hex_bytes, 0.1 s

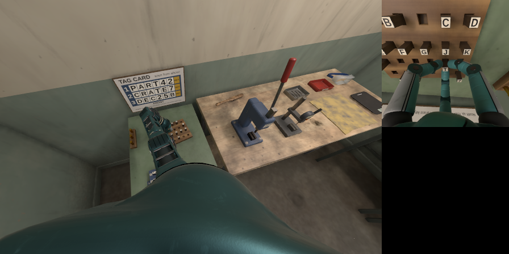R -185 779 461, -8 99 14, -99 -8 5, 12, tips 0 -15 153, 13 7 153, -12 7 153. Base. Camera 823, 0 84 54, 100 0 0

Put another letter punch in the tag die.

800800800800800800FFF80080080080E801803800800800800800800
